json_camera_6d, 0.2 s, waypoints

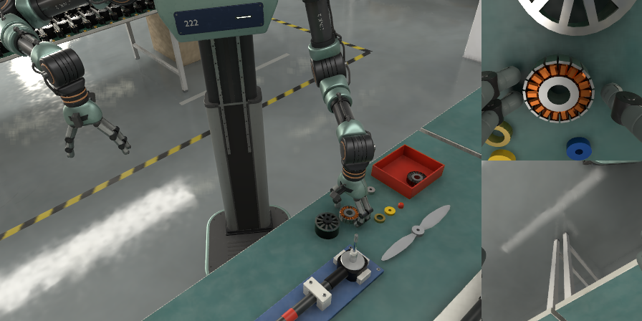R -374 -28 994, 10 76 64, 99 -10 -3, 126, tips 0 -75 146, 12 74 147, -12 74 147. L 315 150 1107, 10 77 64, -58 -48 66, 67, tips 0 43 146, 12 -42 147, -12 -41 147. Base. Camera 868, -10 -77 -64
{"right": {"position": [-0.374, -0.028, 0.994], "rotation": [-0.041, -0.637, 0.770, 0.994, -0.102, -0.031], "gripper": 0.126, "thumb": [0.000, -0.075, 0.146], "index": [0.012, 0.074, 0.147], "middle": [-0.012, 0.074, 0.147]}, "left": {"position": [0.315, 0.150, 1.107], "rotation": [-0.812, 0.431, -0.394, -0.576, -0.478, 0.663], "gripper": 0.067, "thumb": [0.000, 0.043, 0.146], "index": [0.012, -0.042, 0.147], "middle": [-0.012, -0.041, 0.147]}, "base": [0.000, 0.000, 0.000]}

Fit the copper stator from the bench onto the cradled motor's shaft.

{"right": {"position": [-0.374, -0.028, 0.993], "rotation": [-0.041, -0.636, 0.771, 0.994, -0.101, -0.030], "gripper": 0.126, "thumb": [0.000, -0.075, 0.146], "index": [0.012, 0.074, 0.147], "middle": [-0.012, 0.074, 0.147]}, "left": {"position": [0.316, 0.151, 1.107], "rotation": [-0.814, 0.432, -0.390, -0.573, -0.478, 0.666], "gripper": 0.058, "thumb": [0.000, 0.039, 0.146], "index": [0.012, -0.037, 0.147], "middle": [-0.012, -0.037, 0.147]}, "base": [0.000, -0.001, -0.001]}
